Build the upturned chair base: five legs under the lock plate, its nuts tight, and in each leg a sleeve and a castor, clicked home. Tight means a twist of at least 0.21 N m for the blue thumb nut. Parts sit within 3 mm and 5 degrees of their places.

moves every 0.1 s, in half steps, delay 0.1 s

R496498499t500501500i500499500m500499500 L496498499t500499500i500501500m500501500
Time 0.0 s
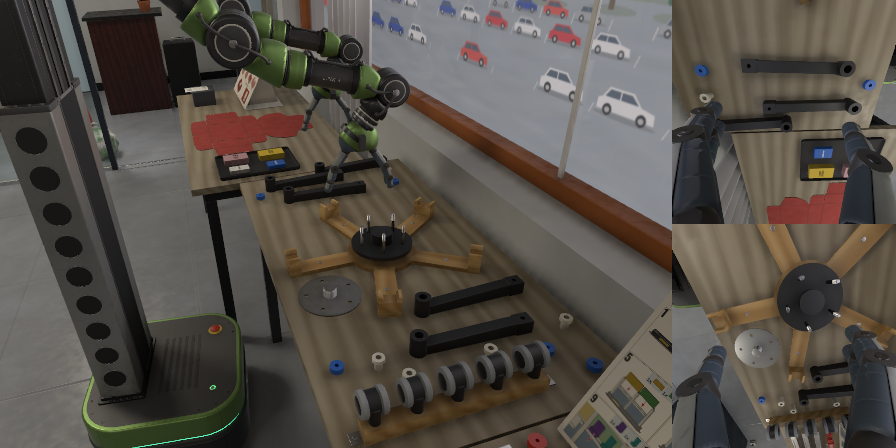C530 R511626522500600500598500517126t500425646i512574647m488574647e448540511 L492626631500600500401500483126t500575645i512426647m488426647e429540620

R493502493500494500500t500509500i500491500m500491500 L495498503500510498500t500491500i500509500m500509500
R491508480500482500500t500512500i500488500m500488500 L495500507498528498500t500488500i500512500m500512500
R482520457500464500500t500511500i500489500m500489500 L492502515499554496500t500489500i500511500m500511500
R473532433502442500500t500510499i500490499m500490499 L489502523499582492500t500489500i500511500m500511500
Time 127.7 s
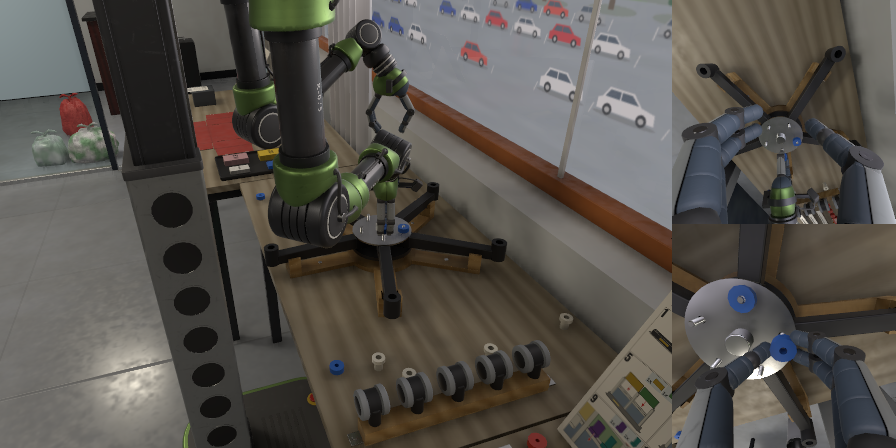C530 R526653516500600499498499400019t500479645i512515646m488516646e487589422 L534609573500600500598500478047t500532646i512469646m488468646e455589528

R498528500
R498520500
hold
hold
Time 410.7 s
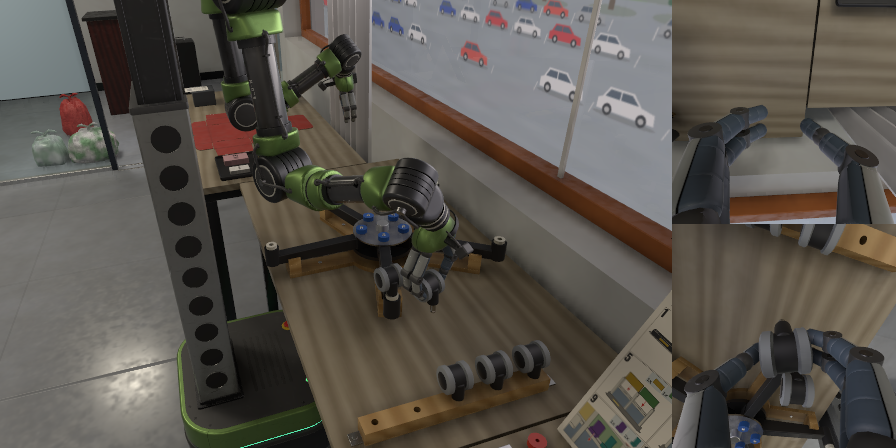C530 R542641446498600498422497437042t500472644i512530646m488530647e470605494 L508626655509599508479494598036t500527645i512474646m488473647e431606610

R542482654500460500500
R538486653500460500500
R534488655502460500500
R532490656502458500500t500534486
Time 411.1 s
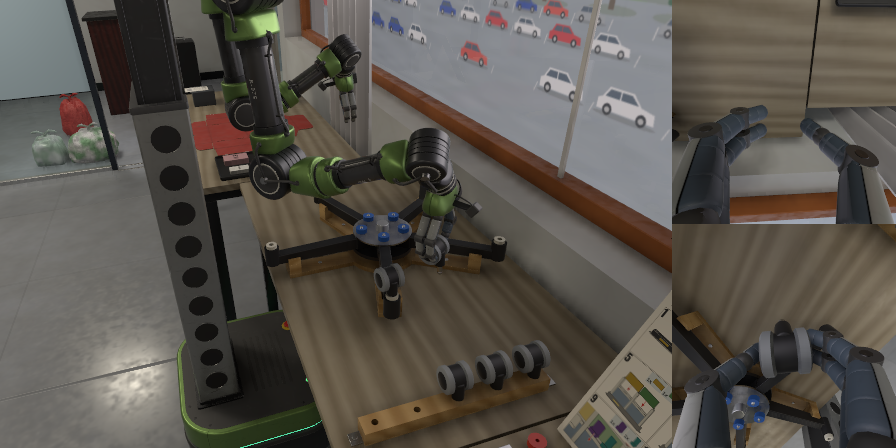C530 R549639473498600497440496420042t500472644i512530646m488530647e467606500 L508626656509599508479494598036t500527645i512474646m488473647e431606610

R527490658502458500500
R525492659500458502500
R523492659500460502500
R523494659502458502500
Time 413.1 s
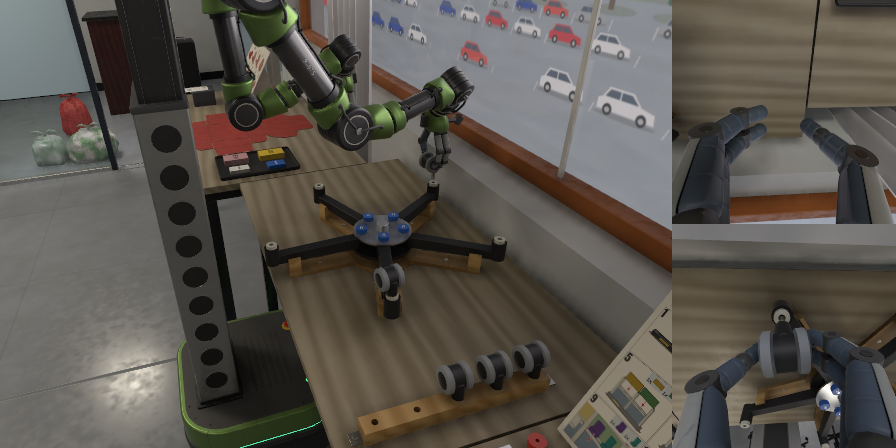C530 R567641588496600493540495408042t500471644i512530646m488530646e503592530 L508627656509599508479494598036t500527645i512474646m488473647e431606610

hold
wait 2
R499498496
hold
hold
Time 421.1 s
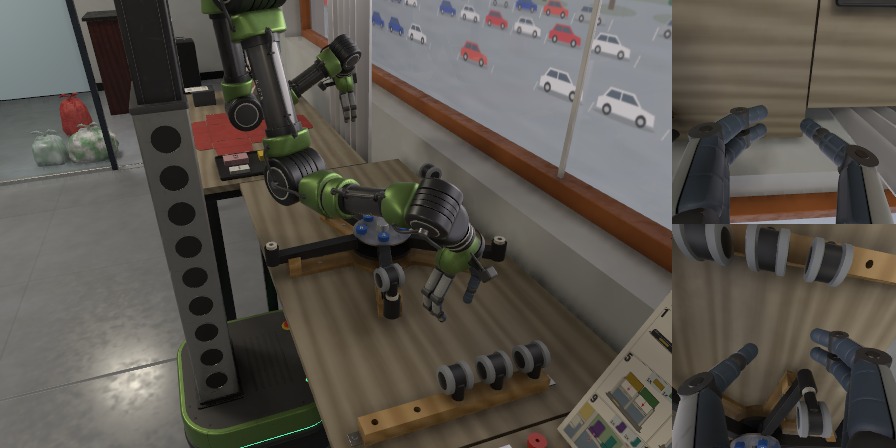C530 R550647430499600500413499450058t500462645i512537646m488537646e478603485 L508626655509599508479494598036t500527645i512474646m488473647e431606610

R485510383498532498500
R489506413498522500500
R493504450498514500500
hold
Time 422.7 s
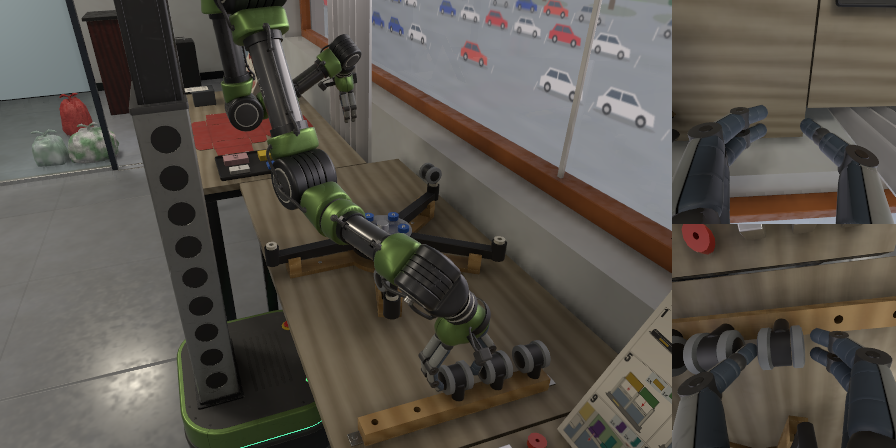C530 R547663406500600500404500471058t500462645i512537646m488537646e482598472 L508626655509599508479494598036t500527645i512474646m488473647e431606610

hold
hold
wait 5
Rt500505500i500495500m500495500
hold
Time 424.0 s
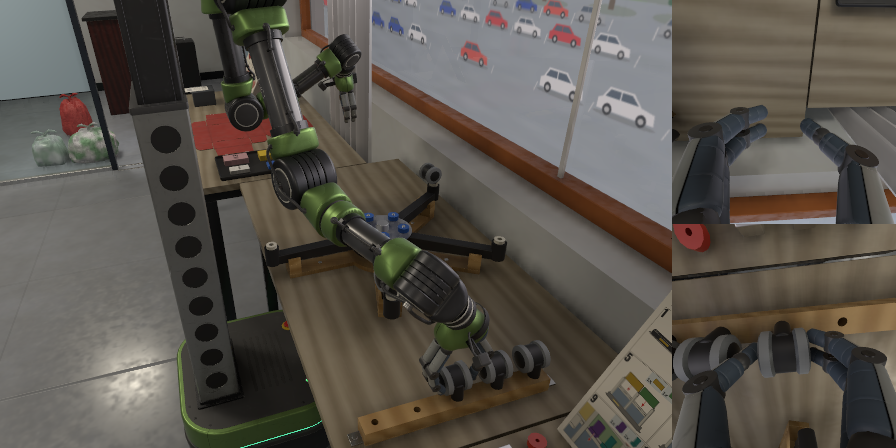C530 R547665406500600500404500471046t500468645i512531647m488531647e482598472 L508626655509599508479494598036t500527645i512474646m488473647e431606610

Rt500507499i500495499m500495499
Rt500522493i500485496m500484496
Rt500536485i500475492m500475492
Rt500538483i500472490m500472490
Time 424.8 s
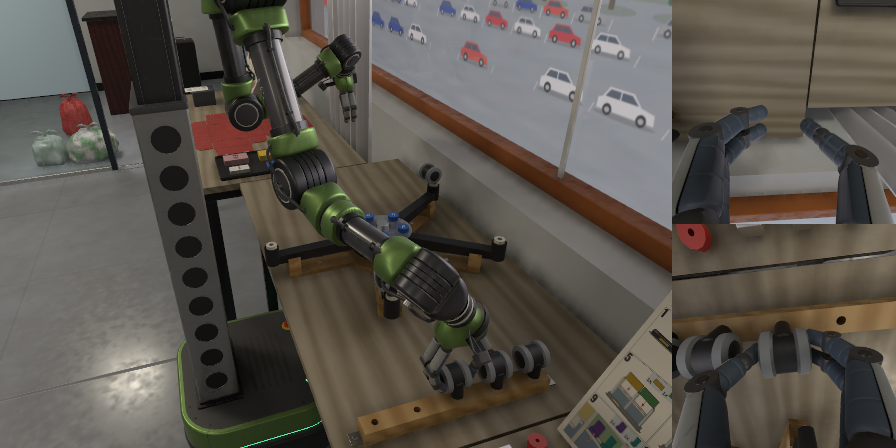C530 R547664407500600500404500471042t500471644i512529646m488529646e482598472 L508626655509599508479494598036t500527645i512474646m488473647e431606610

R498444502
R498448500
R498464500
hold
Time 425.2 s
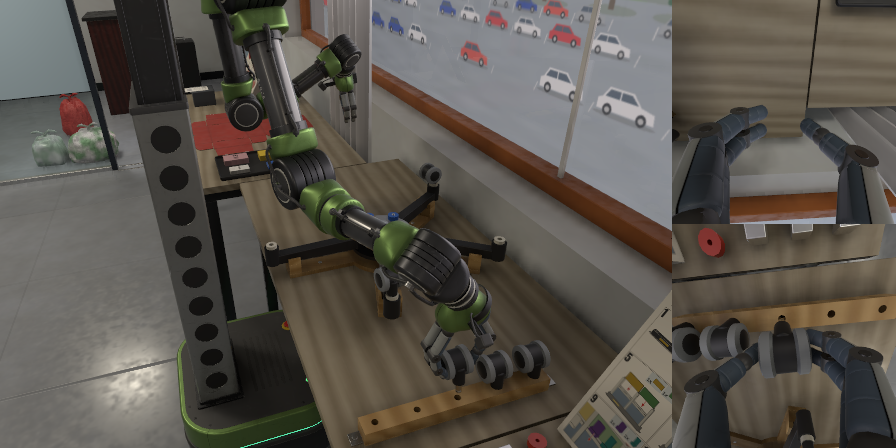C530 R547655407500600500404500471042t500471644i512529646m488529646e481599473 L508626655509599508479494598036t500527645i512474646m488473647e431606610

R498490502
hold
hold
hold
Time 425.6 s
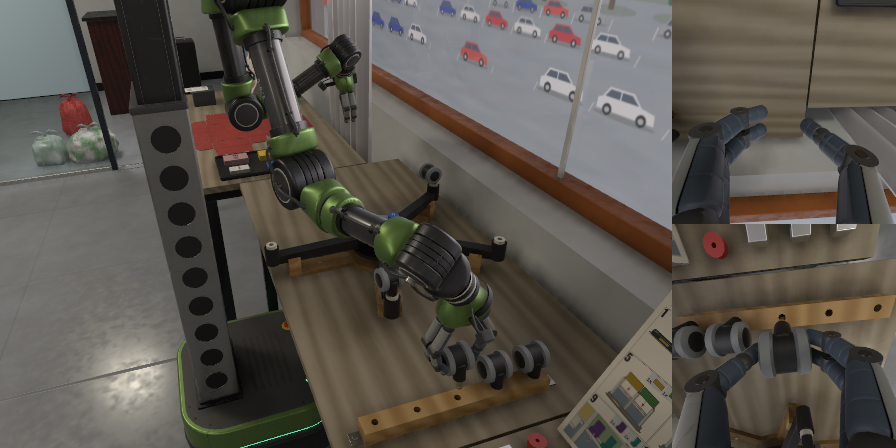C530 R547653407500600500404500471042t500471644i512529646m488529646e481599473 L508626655509599508479494598036t500527645i512474646m488473647e431606610

R495488518500496500500
R490478539500490498500
R486458571500482498500
R479442598500476498500
R475428618500472498500
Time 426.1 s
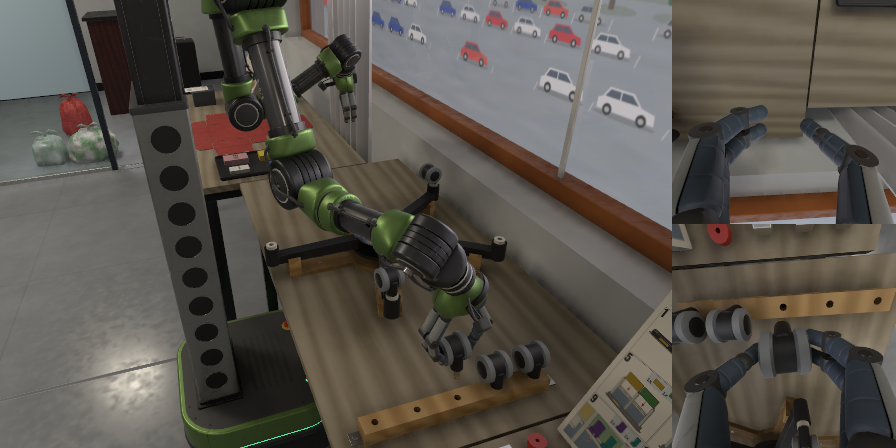C530 R546650412500600500406501466042t500471644i512529646m488529646e479600477 L508626655509599508479494598036t500527645i512474646m488473647e431606610

R473422629502470498500
R470424637502468498500
R469430641500466498500
R467442645500464500500
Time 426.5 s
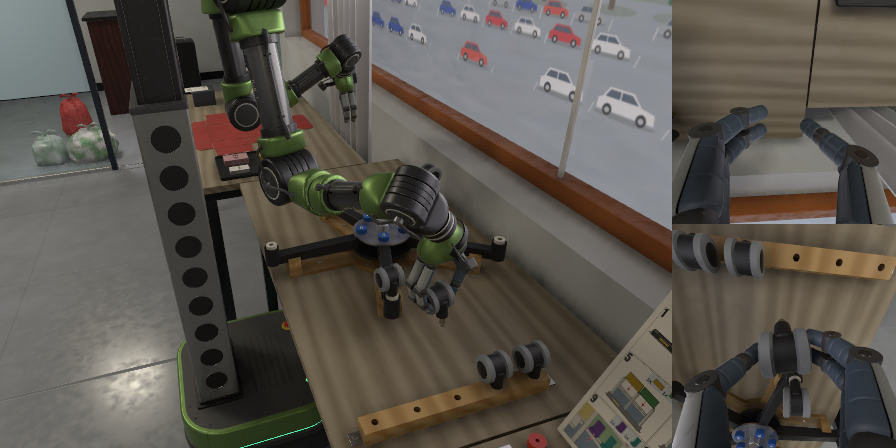C530 R542638433502600500413502451042t500471644i512529646m488529646e473604489 L508626656509599508479494598036t500527645i512474646m488473647e431606610

R464454648500464500500
R461466652498462502500
R461476654497460504500
R459486654497458506500
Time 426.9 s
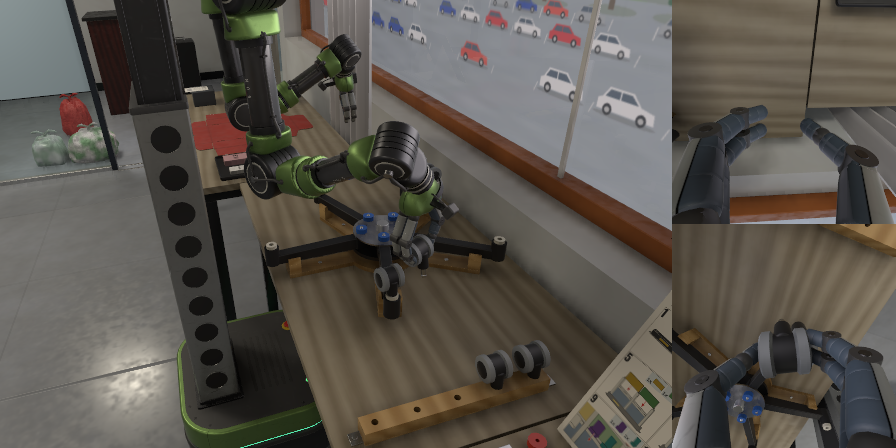C530 R536629459502600499426501433042t500471644i512529646m488529646e463606501 L508626655509599508479494598036t500527645i512474646m488473647e431606610

R457492653497458506500
R457496653499456508500
R455500653501454508500
R454502651502452510500
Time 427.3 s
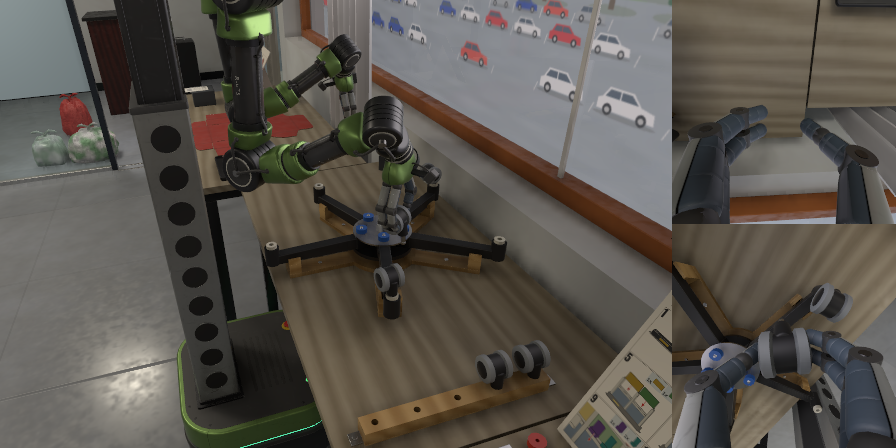C530 R529627485499600496445496417042t500471644i512529646m488529646e450605509 L508626656509599508479494598036t500527645i512474646m488473647e431606610

R452506651502450510500
R448506648504450511500
R444508647505450509500
R441510643505450507500
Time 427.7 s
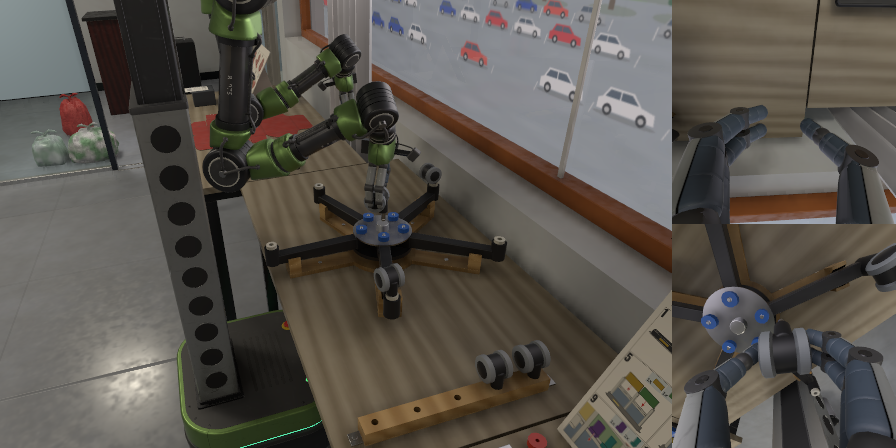C530 R521628511494600495471494404042t500471644i512529646m488529646e440604506 L508626656509599508479494598036t500527645i512474646m488473647e431606610

R437512638505452505500
R434514634506452503500
R432514630504454501500
R432514630504454501500
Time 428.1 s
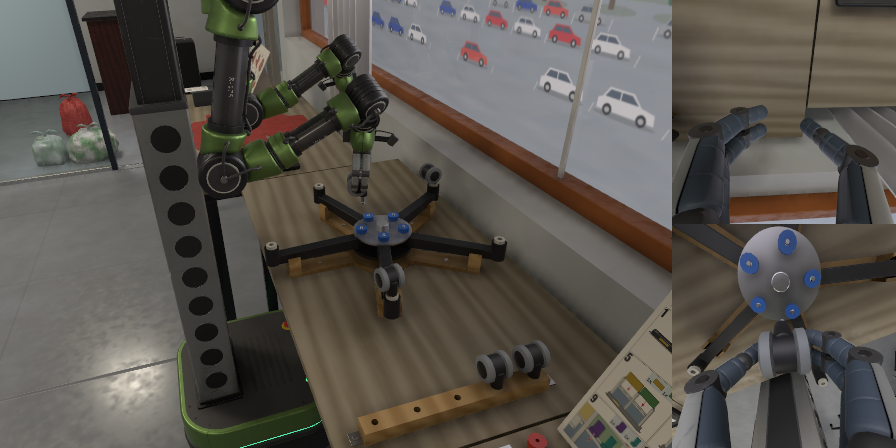C530 R511630535493600494501495400042t500471644i512529646m488529646e437603496 L508627656509599508479494598036t500527645i512474646m488473647e431606610

R432512630504454499500
R430512633504454501500
R427512637502452500500
R429514641500452500500
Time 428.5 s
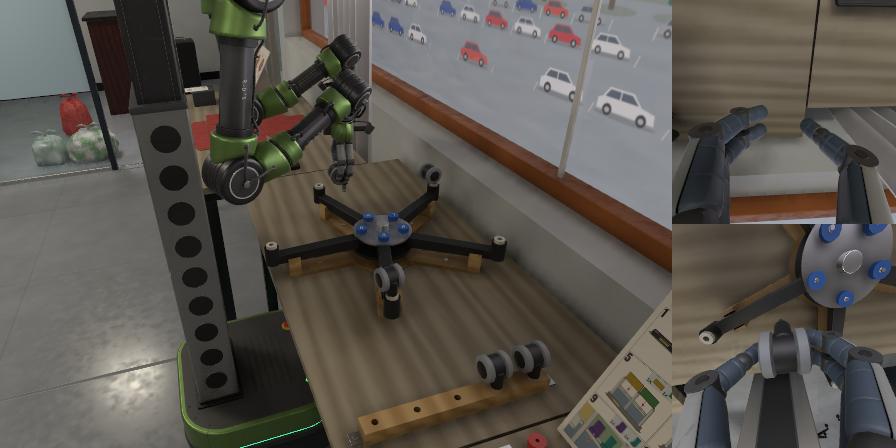C530 R499632557495600494528495404042t500471644i512529646m488529646e446604490 L508626656509599508479494598036t500527645i512474646m488473647e431606610

R429516639500452500500
R437520624502458502500
R449524600502466502500
R466532564502478502500
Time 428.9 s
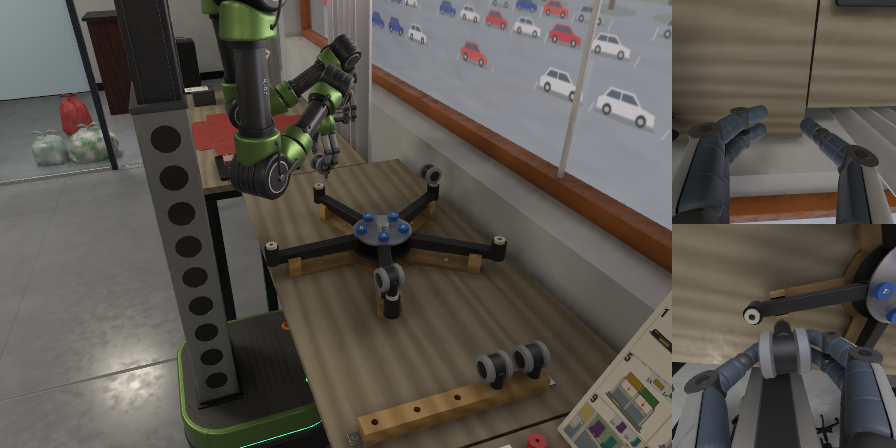C530 R487635581497600491553494416042t500471644i512529646m488529646e458606499 L508627656509599508479494598036t500527645i512474646m488473647e431606610

R483534534502488502500
R492526511
Rt500535485m500469488
hold
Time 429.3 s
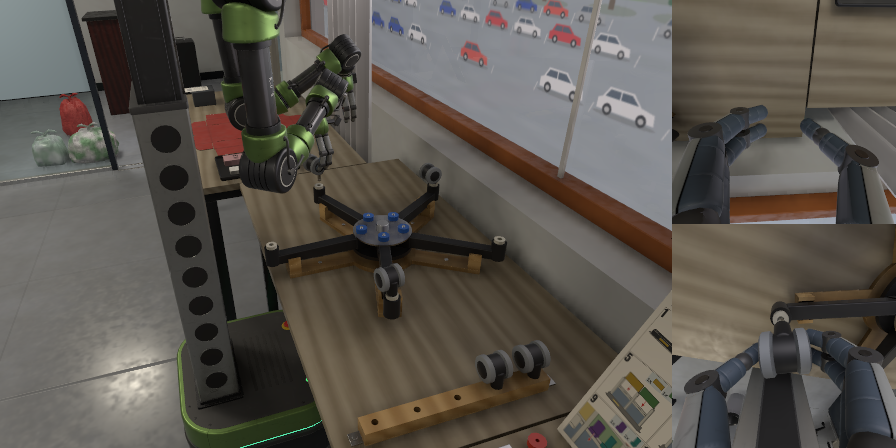C530 R483640589497600491562495421042t500471644i512529646m488529646e461606504 L508627656509599507479494598036t500527645i512474646m488473647e431606610

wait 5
R500500498
hold
hold
hold
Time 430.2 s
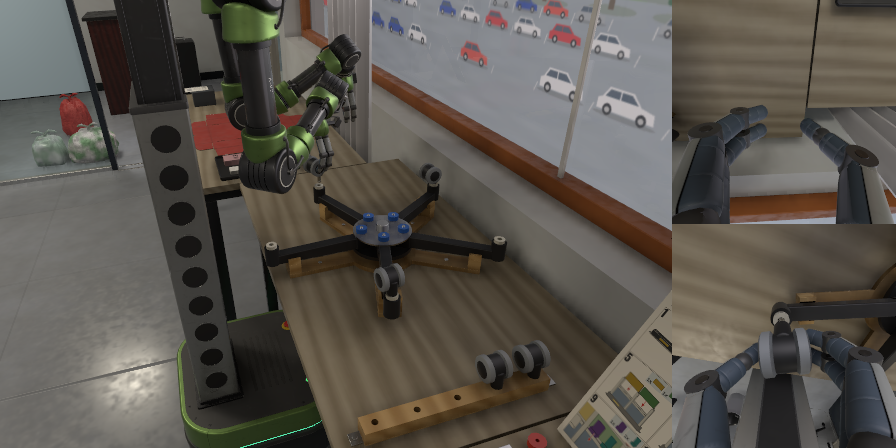C530 R483641589497600492562496421042t500471644i512529646m488529646e461606504 L508627656509599507479494598036t500527645i512474646m488473647e431606610

R496502497
R496504497
R496512497
R498518498
R498522498
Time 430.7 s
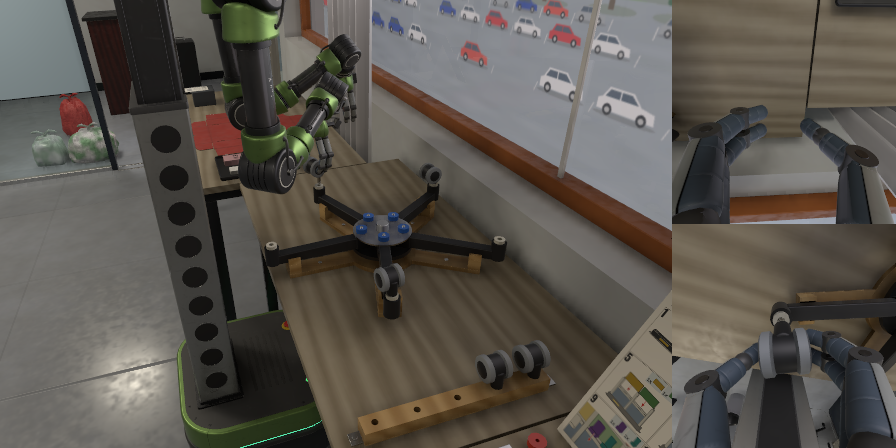C530 R483642589497600492562495421042t500471644i512529646m488529646e461606503 L508627656509599507479494598036t500527645i512474646m488473647e431606610

R498520498
R498514500
hold
hold
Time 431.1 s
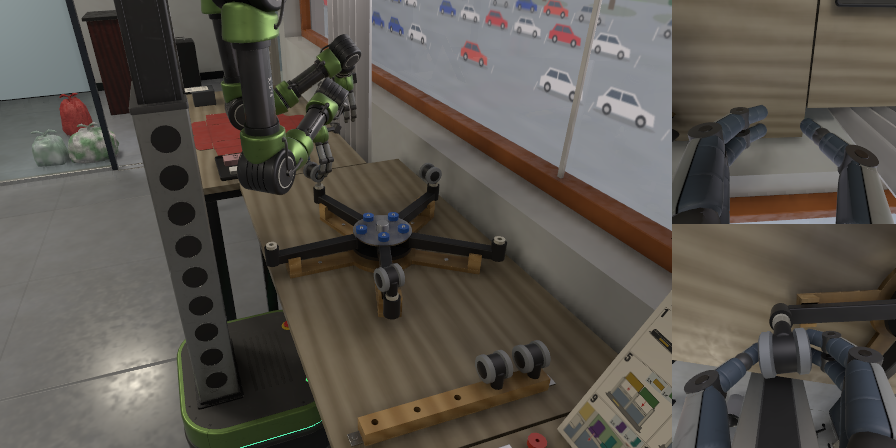C530 R483646589497600492562495421042t500471644i512529646m488529646e460606502 L508627656509599507479494598036t500527645i512474646m488473647e431606610

hold
R498508498
R498516498
R498524498
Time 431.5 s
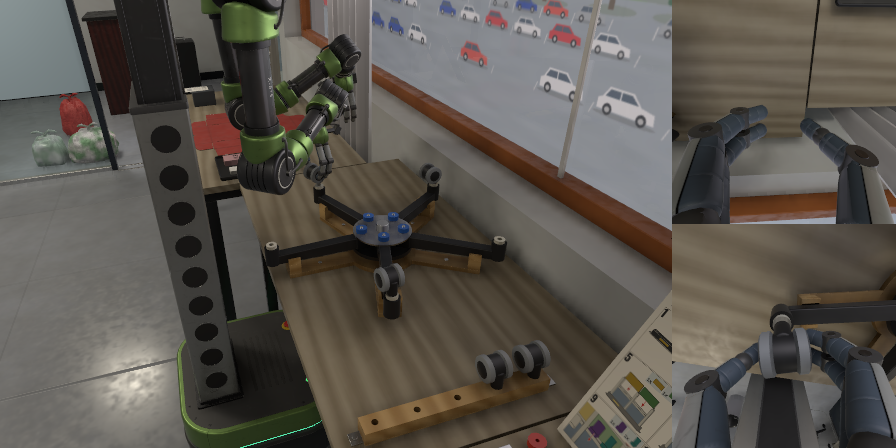C530 R483647589497600492562495421042t500471644i512529646m488529646e460606502 L508627656509599507479494598036t500527645i512474646m488473647e431606610

R498526500
R498528498
R498530498
R500530498t500536484m500470490
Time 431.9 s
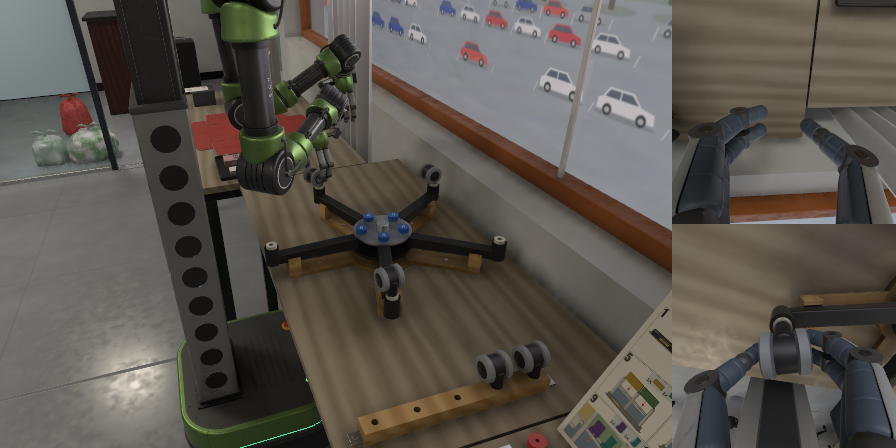C530 R483650589497600492562496421042t500471644i512530646m488530646e460606502 L508626656509599508479494598036t500527645i512474646m488473647e431606610

R500528498
hold
hold
R501518496
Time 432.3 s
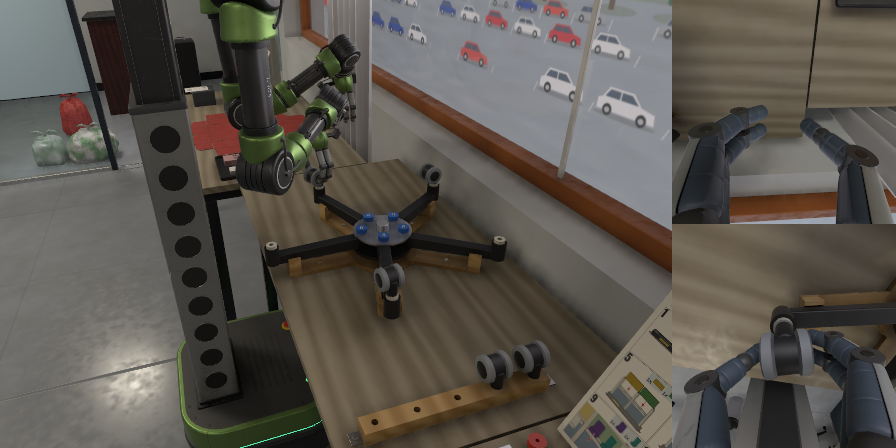C530 R483650589497600492562495421041t500472643i512531646m488531646e460606502 L508626655509599508479494598036t500527645i512474646m488473647e431606610

R501508496
R501500496
R501492496
R501492496
hold
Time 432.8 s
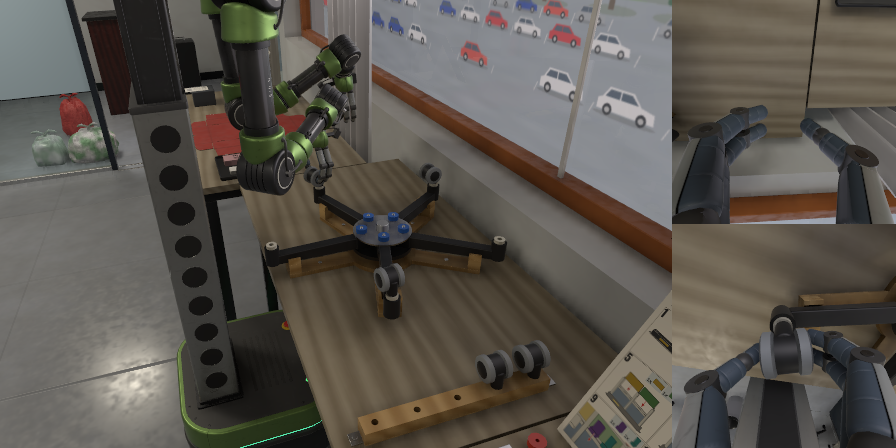C530 R483649589497600492562495421042t500472644i512530646m488530646e460606502 L508627656509599507479495598036t500527645i512474646m488473647e431606610

hold
Rt500528490i500477494m500477494
Rt500510498i500492499m500492499
Rt500499500i500501500m500501500
Rt500498500i500502500m500502500
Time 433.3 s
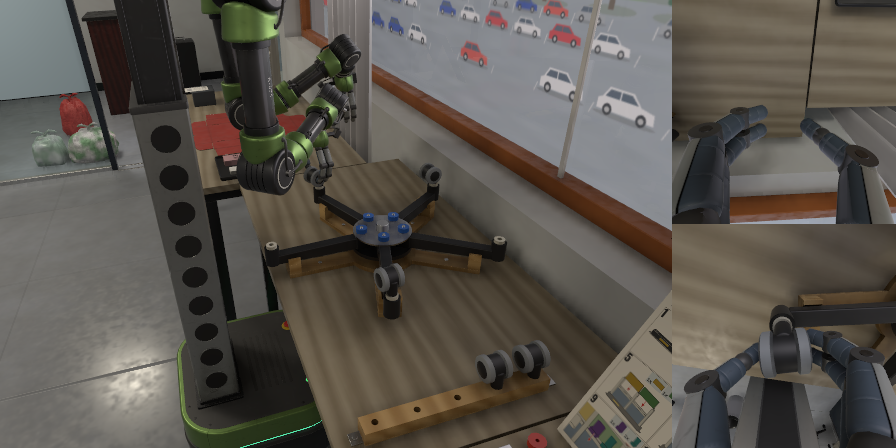C530 R483649589497600492562495421043t500470644i512531646m488531647e460606502 L508626656509599507479495598036t500527645i512474646m488473647e431606610

Rt500498500i500503500m500503500
Rt500497500i500504500m500504500
Rt500495500i500504500m500504500
Rt500495501
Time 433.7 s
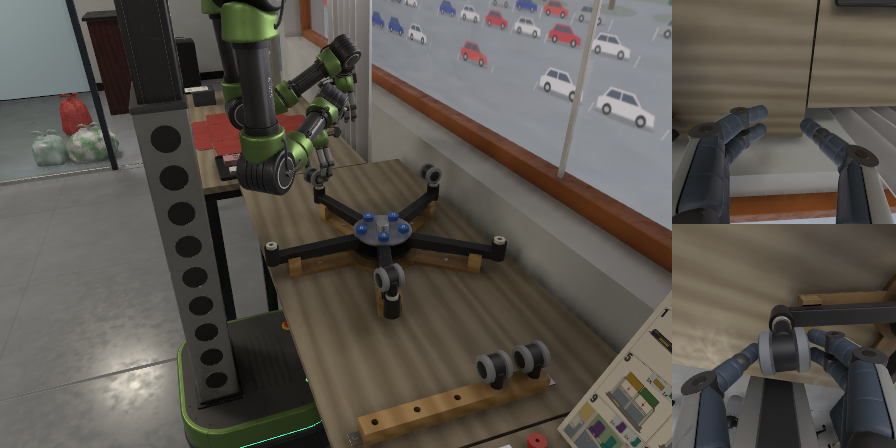C530 R483649589497600492562495421051t500466645i512534646m488534647e460606502 L508626656509599508479494598036t500527645i512474646m488473647e431606610

Ri500502500m500502500
hold
R498496500i500501500m500501500
R498478500
R498458498
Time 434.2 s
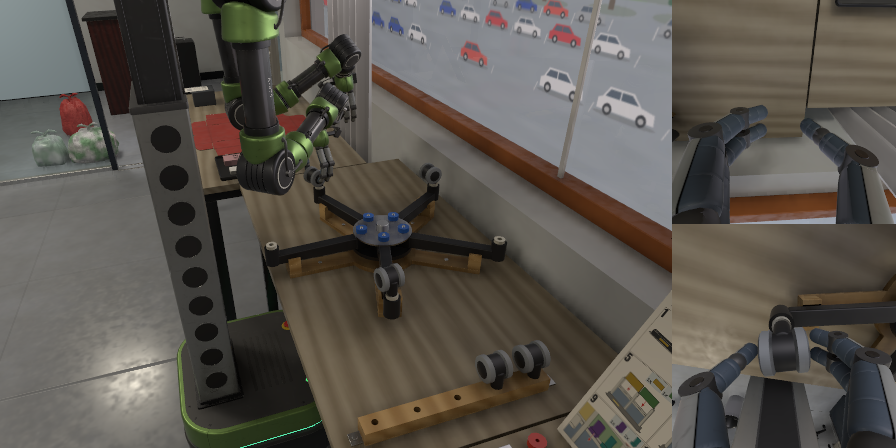C530 R483649589497600492562495421057t500462645i512536646m488536647e460606502 L508627656509599507479494598036t500527645i512474646m488473647e431606610

R501440492500502500500
R507434481500506498500
R521442453500514498500
R538456423500524498500
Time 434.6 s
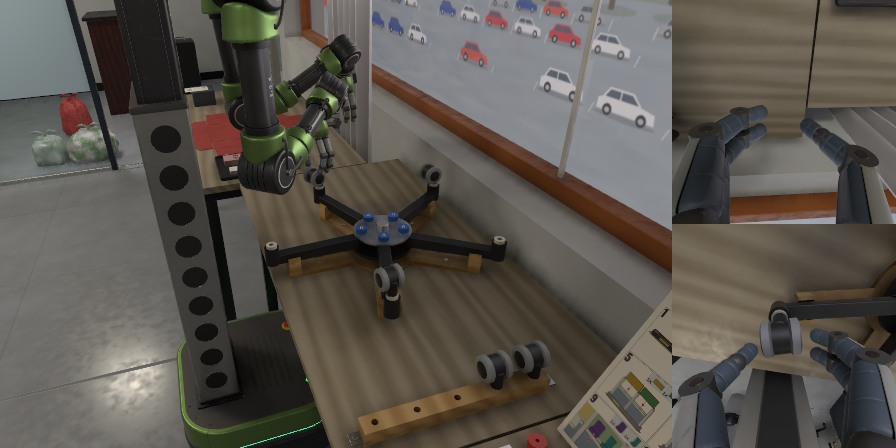C530 R483640588497600492561496421058t500462645i512536646m488536647e460606502 L508627656509599507479494598036t500527645i512474646m488473647e431606610

R553470390498534498500
R562480370498540498500
R567488358499544496500
R568494354499544496500
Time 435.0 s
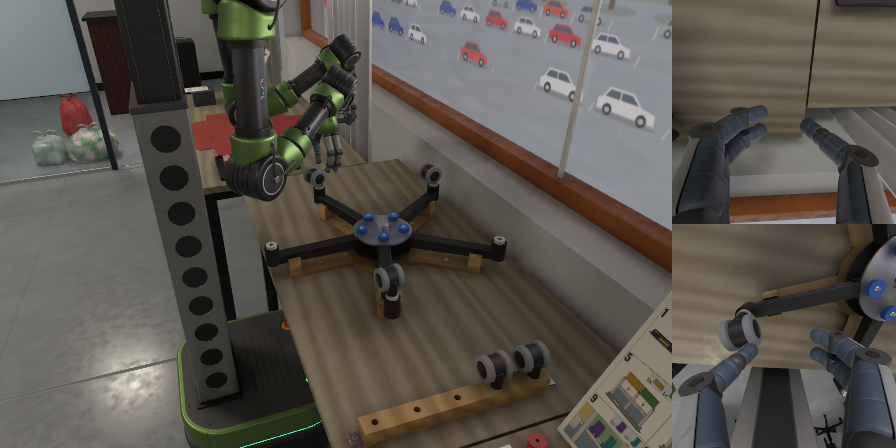C530 R492634571497600493546495411058t500462645i512536646m488536647e454605494 L508627656509599507479495598036t500527645i512474646m488473647e431606610

R568496356499544496500
R567498360497542495500
R567498364497542495500
R566500366497540495500
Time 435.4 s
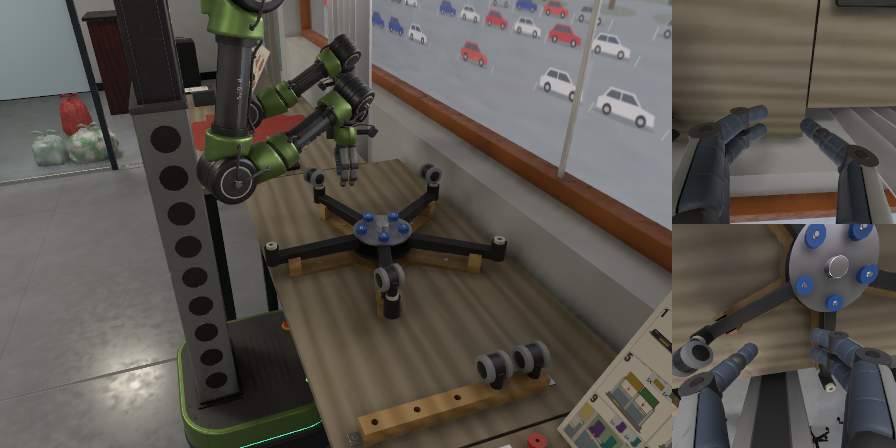C530 R504633547496600494521495402058t500462645i512536646m488536647e440603491 L508626656509599507479494598036t500527645i512474646m488473647e431606610

R566502366496542497500
R569502363496542497500
R573504359497544495500
R576506356497546495500
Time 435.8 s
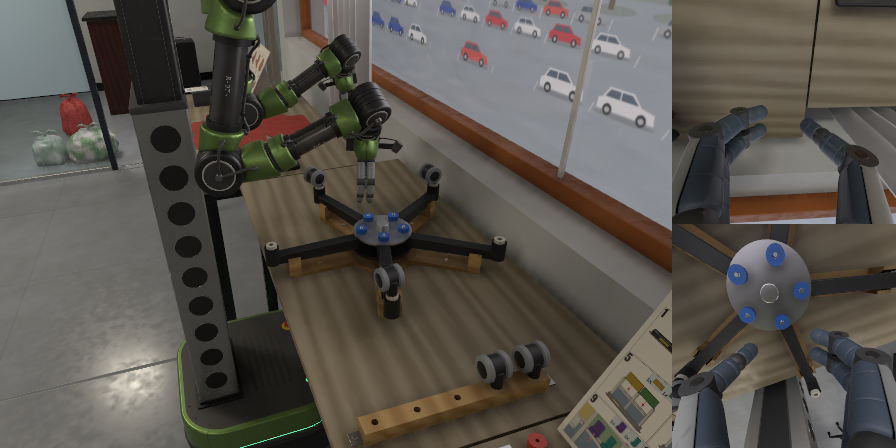C530 R516633524496600494496494400058t500462645i512536646m488536647e436603501 L508626656509599507479494598036t500527645i512474646m488473647e431606610

R574510353497548495500
R574510353497548495500
R572512353497548495500
R573514351497546495500
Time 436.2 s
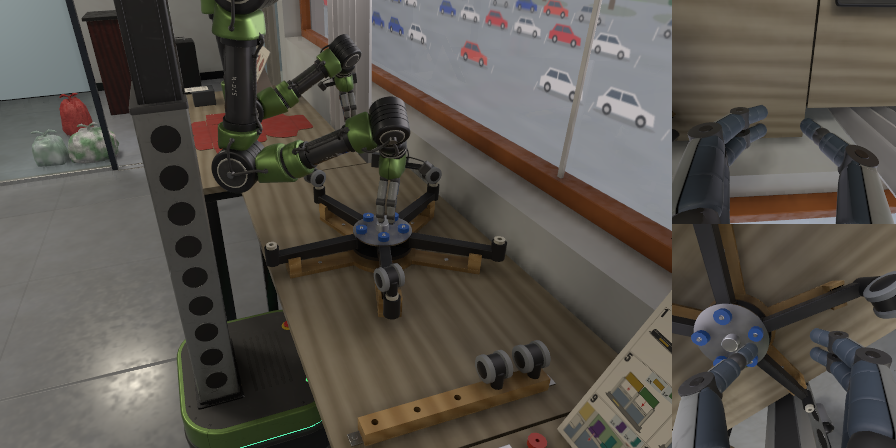C530 R529634499496600495468494405058t500462645i512536646m488536647e447605507 L508627656509599507479494598036t500527645i512474646m488473647e431606610

R571516351497546495500
R569518348499546496500
R567520348499546496500
R565522348499546496500
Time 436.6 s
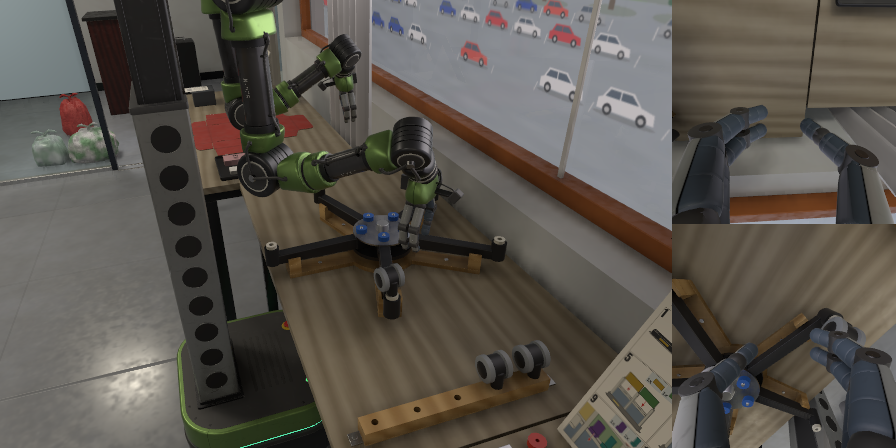C530 R542637474497600496443495418058t500462645i512536646m488536647e462606503 L508626656509599508479494598036t500527645i512474646m488473647e431606610

R561524349501546496500
R559528349501546496500
R557532349501546496500
R555534348501546496500
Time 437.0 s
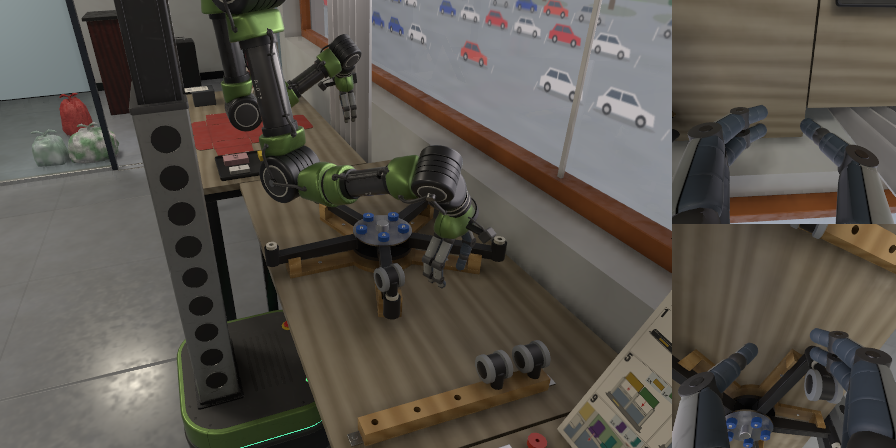C530 R553641448498600498423497436058t500462645i512536646m488536647e475604491 L508626656509599508479494598036t500527645i512474646m488473647e431606610

R552534354501546496500
R546532363501544496500
R539526388501536496500
R528518419498526498500
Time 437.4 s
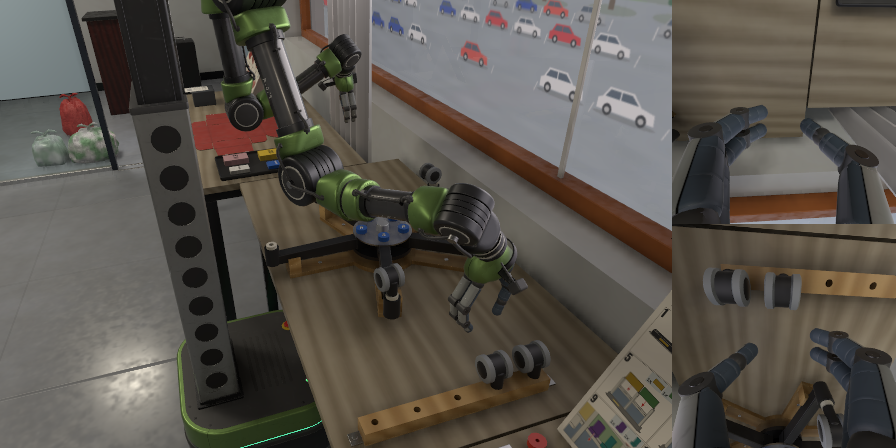C530 R562647423499600500409499460058t500462645i512536646m488536647e486599477 L508626655509599508479494598036t500527645i512474646m488473647e431606610

R517510454498514498500
R507502481
hold
hold
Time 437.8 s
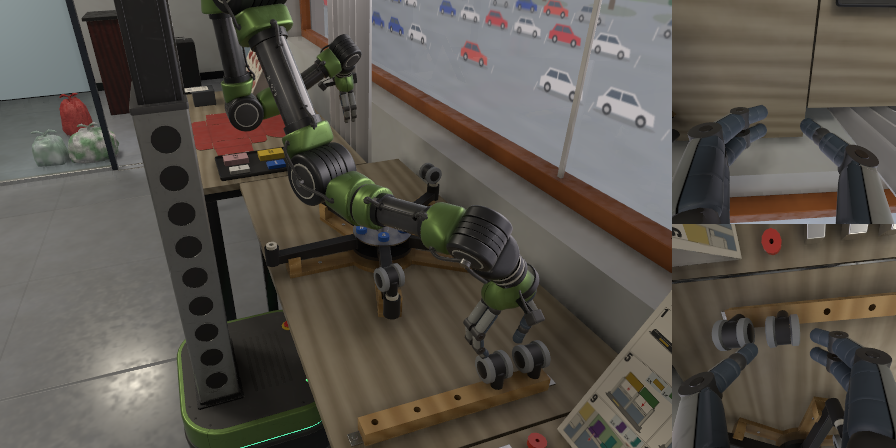C530 R566650412499600500405500470058t500462645i512536646m488536647e491595471 L508626655509599508479494598036t500527645i512474646m488473647e431606610

hold
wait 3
R497496504
hold
hold
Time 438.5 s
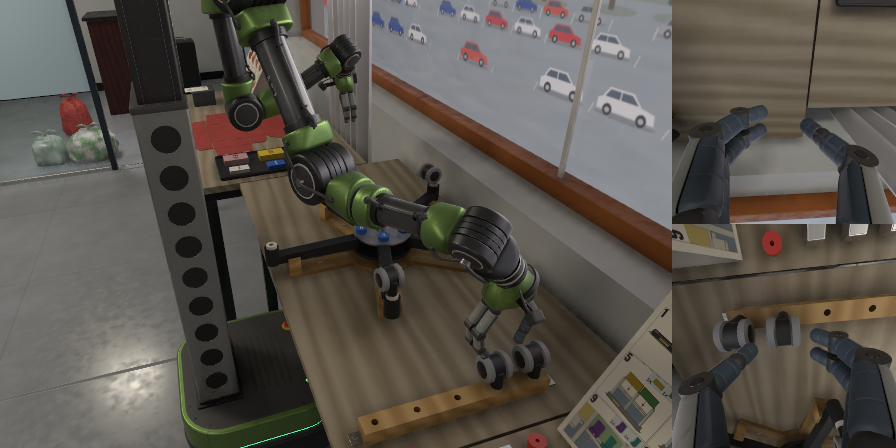C530 R566650412500600500405500470058t500462645i512536646m488536647e491595471 L508626655509599508479494598036t500527645i512474646m488473647e431606610

hold
R498514500
R496534499
R494556499
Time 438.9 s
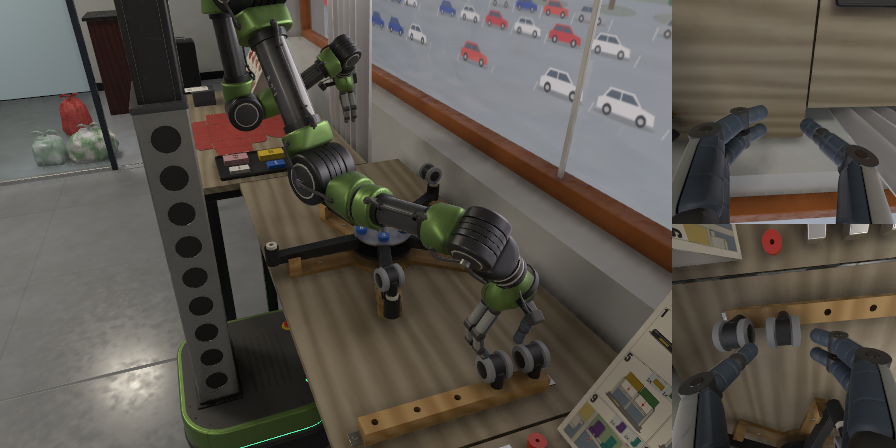C530 R566651412500600500405500470058t500462645i512536646m488536647e491595471 L508626655509599508479494598036t500527645i512474646m488473647e431606610

R494568499
R496562499
R498550500
R498528500
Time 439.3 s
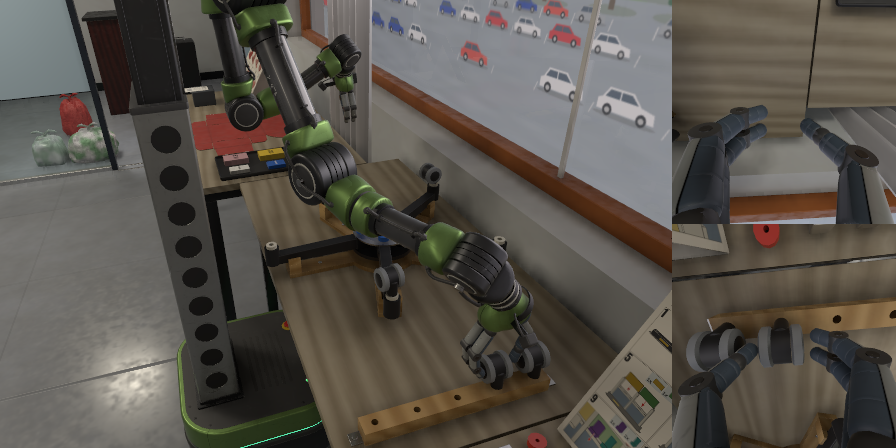C530 R566662412500600500405500470058t500462645i512536646m488536647e491595470 L508626655509599508479494598036t500527645i512474646m488473647e431606610

hold
hold
hold
hold
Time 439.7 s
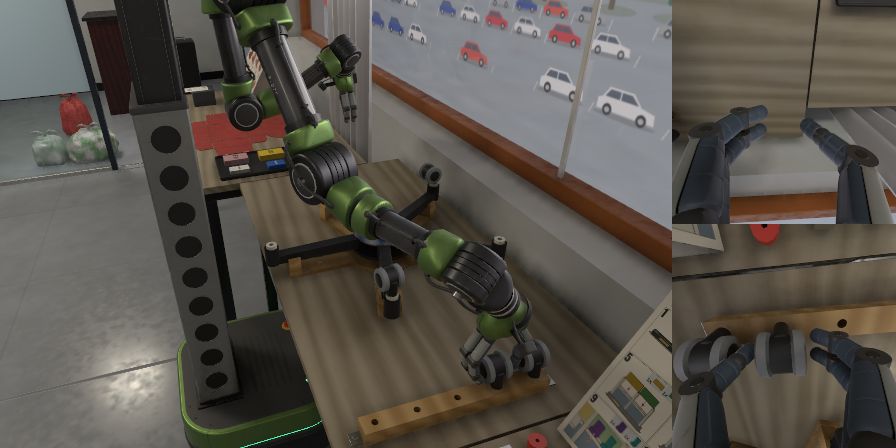C530 R566665412500600500405500470058t500462645i512536646m488536647e492594470 L508626655509599508479494598036t500527645i512474646m488473647e431606610

R498498502t500505500i500495500m500495500
hold
Rt500505500i500495500m500495500
Rt500505500i500495500m500495500
Rt500505500i500495500m500495500
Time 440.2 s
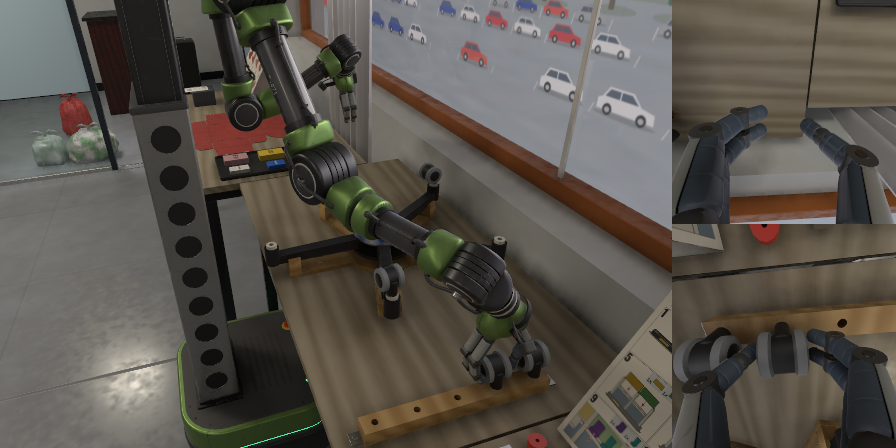C530 R566665412500600500405500470049t500466646i512532646m488532647e491594470 L508626655509599508479494598036t500527645i512474646m488473647e431606610

Rt500501500i500495500m500495500
Rt500512497i500491498m500491498
Rt500527490i500481494m500481494
Rt500539482i500472490m500472490
Ri500472490m500472490
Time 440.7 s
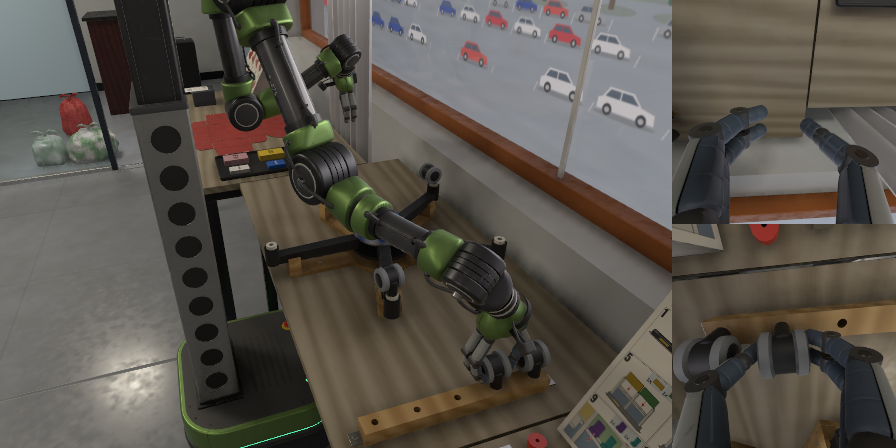C530 R566665412500600500405500470043t500470645i512529646m488529646e491594470 L508626655509599508479494598036t500527645i512474646m488473647e431606610

R498492502i500470489m500470489
R498482502t500536484
R498466502
R498450500
